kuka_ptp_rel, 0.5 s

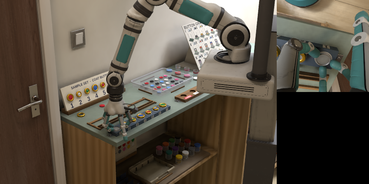R joints -14 55 105 1 19 -10, 533 122 17, 0 0 -100, 91 41 0, 32, tips 0 -24 132, 100 -33 140, 14 20 132, -14 20 132, -93 -31 144. Torso joints 850. Base. Camera -89 1738 955, 28 -87 -40, -95 -30 -1

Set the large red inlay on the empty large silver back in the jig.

PTP_REL {A1 1.92, A2 -2.19, A3 -0.39, A4 2.52, A5 2.79, A6 -4.72}
GRIP(39.1)
SET_thumb({thumb_x 0.0, thumb_y -3.5, thumb_z 0.1})
SET_index({index_x 7.4, index_y -2.0, index_z -6.7})
SET_middle({middle_x 1.6, middle_y 2.9, middle_z 0.0})
SET_ring({ring_x -2.6, ring_y 3.3, ring_z 0.0})
SET_little({little_x -12.7, little_y -3.4, little_z -7.8})
